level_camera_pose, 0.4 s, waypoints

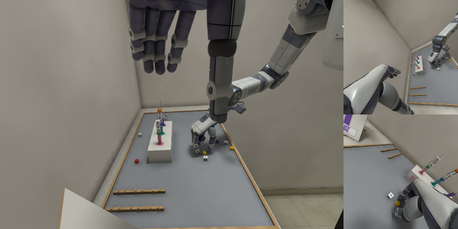R 94 376 533, 2 100 -9, -97 0 -24, 12, tips 15 28 124, 15 66 126, 6 44 74, -10 40 66, -22 39 59. L 16 45 198, -11 97 23, 39 26 -88, 96, tips 15 12 123, 21 -106 124, 4 -106 125, -13 -107 122, -28 -104 102. Base. Camera 408, -3 39 92, 100 7 0
R523594383502600491403500476012t500500500i500500500m500500500r500500500l500500500 L504511299489597523539526412096t500500500i500500500m500500500r500500500l500500500 B500500500

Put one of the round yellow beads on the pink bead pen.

R523596383502600491403500476000t500508500i501490500m500500499 B500501500
